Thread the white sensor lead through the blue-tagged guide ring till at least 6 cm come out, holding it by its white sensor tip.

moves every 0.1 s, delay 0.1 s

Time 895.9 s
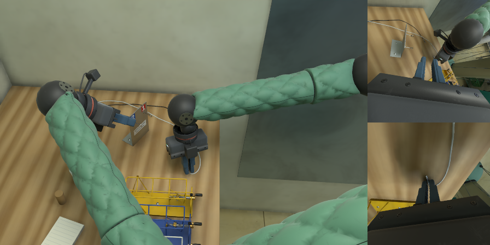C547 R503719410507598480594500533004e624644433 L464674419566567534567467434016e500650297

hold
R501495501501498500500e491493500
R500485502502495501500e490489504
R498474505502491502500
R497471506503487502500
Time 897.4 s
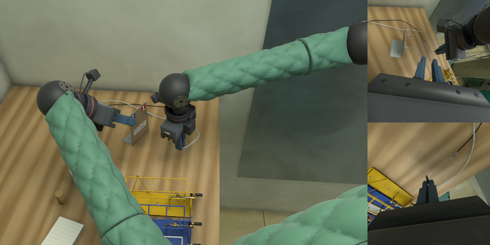C547 R496701420504600502549496587004e618628444 L464674419566567533567467434016e500650296

R495495507504483503500
R495495507504482503500
R495495507504482503500
R496495507504482503500e491488502
R495495507505482503500
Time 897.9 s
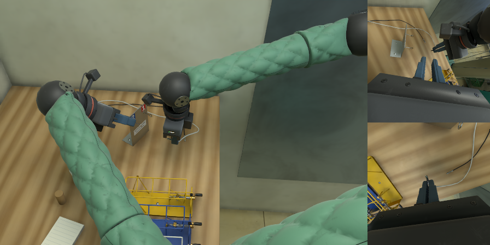C547 R493700424497599510517491598004e617623448 L464674419566567534567467434016e500650296

R494495507505483503500
R494496506504483502500
R494496506504482502500
R495497506504482503500
R495498506504482503500
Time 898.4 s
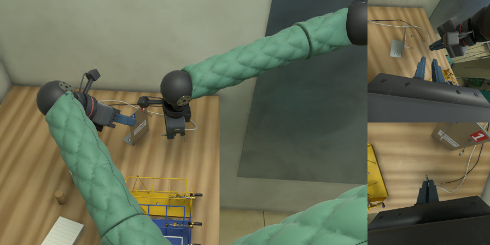C547 R489698428488598516484482597004e616617451 L464674419566567534567467434016e500650296

R495498506504482503500
R494498507504482503500
R494498507504482503500e494492500 L501500500501499500500
R494498506505482503500 L499504501502496501500
R493497507505482503500 L498509502504492503500
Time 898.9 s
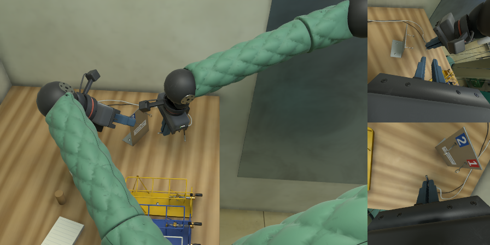C547 R484698432475595518450472582004e617612455 L463675419565567536569468435016e501651295

R492497508504483503500 L496513503506488505500
R490498508504483503500 L496517504507486506500
R488498509504483503500 L496522506507485506500
R485498511504485502500 L498525510507486506500
R484498512503489502500 L501528513506488505500
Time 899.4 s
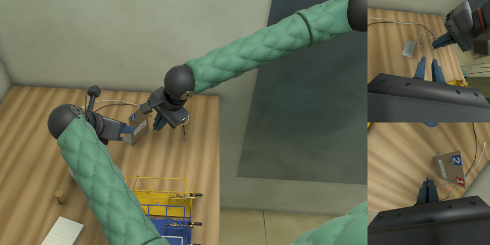C547 R477698437466593516428464560004e615610456 L461686422546567558586483452016e511659288

R484498512502492501500 L505527513503492503500
R486498511501495501500 L506520511
R490497506500497501500 L506511508501499501500
R497498503 L504503503
hold
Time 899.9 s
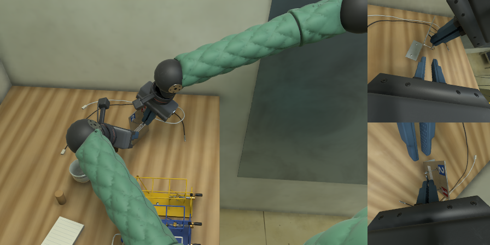C547 R470698442463592514424462552004e611609452 L462697428540566564590487457016e517664290

R502497499
hold
hold
hold
R501497498501500500500 L503498502
R500496496 L505498504
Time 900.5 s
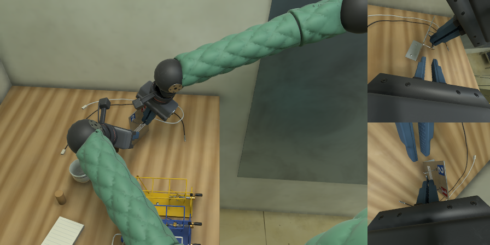C547 R470698442463592514424462552004e611609452 L462697428540566564590487457016e517664290

R500495495 L506498505
R500496495 L505498505
R499496495 L505498506
R498496494e488499488 L505498506
R499496494 L505498505
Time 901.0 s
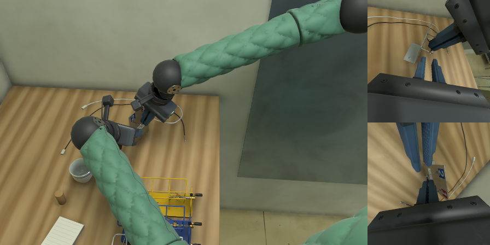C547 R469697440463592514424462552004e610608451 L465697431540566564589487457016e517664293

R499496495 L504497504
R501498497 L503497503
hold
R502498499
hold
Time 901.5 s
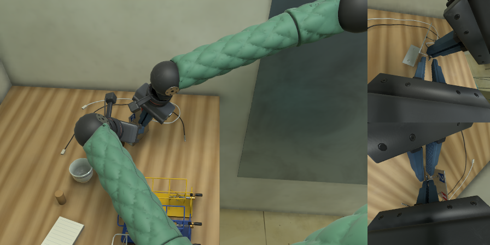C547 R468696438463592514424462552004e609607451 L466696433540566564590487457016e518664294

hold
hold
L502498499499500500484
hold
L501498500
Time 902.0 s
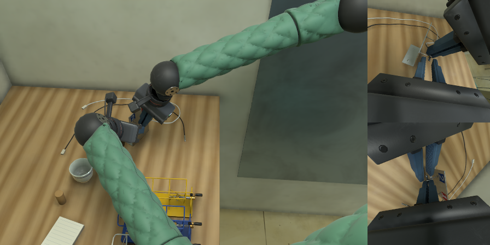C547 R468696438463592514424462552004e609607451 L466696433540566563590486458008e517664294

R502498500
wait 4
R502498499500500500510
hold
hold
hold
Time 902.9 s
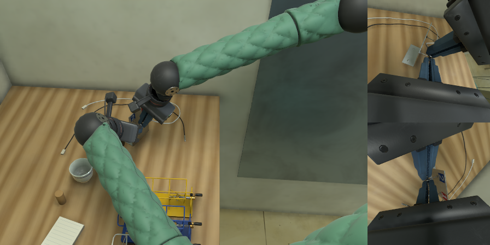C547 R468696438463592515424461552014e609608451 L466696433540566563589486458004e517664294

R503495500
R506490500
R507483501 L500498497
R506476503 L497498492
R503470505 L493499487500501502500
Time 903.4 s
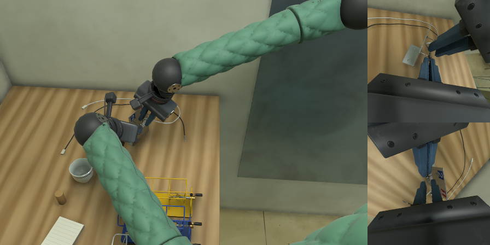C547 R470693438463592515424461552014e611606453 L466697432540566563589486458004e517664294

R500467507e495485503 L490500484498503504500
R499471506 L488502483496506506500
R499477505 L485504481495508509500
R501486503 L485506482494509512500
L487509484494510513500
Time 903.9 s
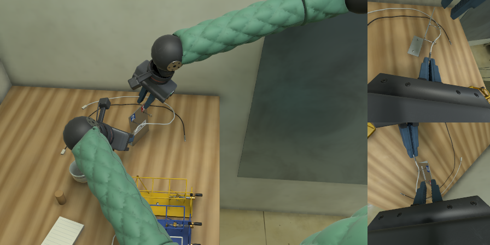C547 R470678441463592515424461552014e612598458 L459698424539572557587492451004e512660289

L489514487494511512500
L491520489493511512500
L495524493494510512500
L498525496495509511500
L499522498495507509500
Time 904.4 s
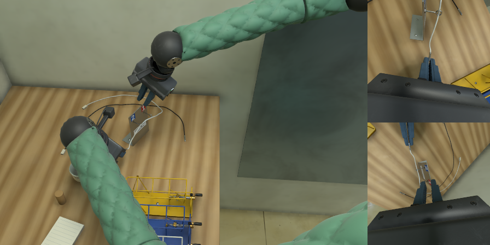C547 R470677442464592515424462552014e612598459 L453708418530586541575505435004e506655288

L500516499496505507500
L501509499498503504500
hold
L501499500
hold
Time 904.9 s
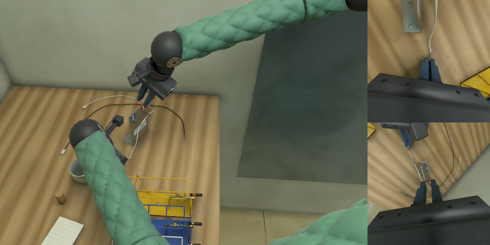C547 R470677442464592515424462552014e612598459 L453717417524591534569508428004e505654290

hold
hold
L501498499500500500526
hold
hold
hold
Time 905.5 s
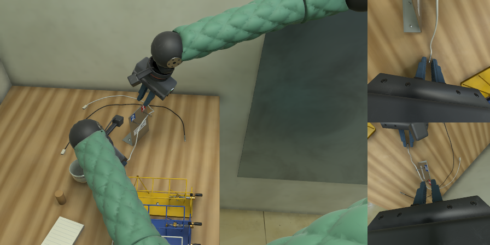C547 R470677442464592515424462552014e612598459 L452717417524591534569508428025e505654290

hold
hold
L501493499
L500484497
L502473493
